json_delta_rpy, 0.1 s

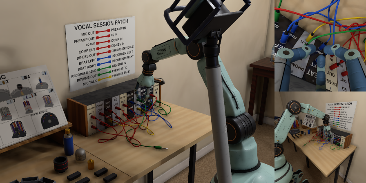R 564 -64 139, 23 -1 -97, -11 99 -3, 17, tips 0 -18 146, 13 9 145, -12 9 145. Base. Camera -597 1187 782, 65 -68 -33, -72 -69 0

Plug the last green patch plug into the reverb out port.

{"arm": {"position": {"x": -18.8, "y": 15.4, "z": 2.3}, "rotation": {"roll": 1.3, "pitch": 3.2, "yaw": -8.7}, "grip": 0.16, "thumb": {"thumb_x": 0.0, "thumb_y": -1.3, "thumb_z": 0.2}}}
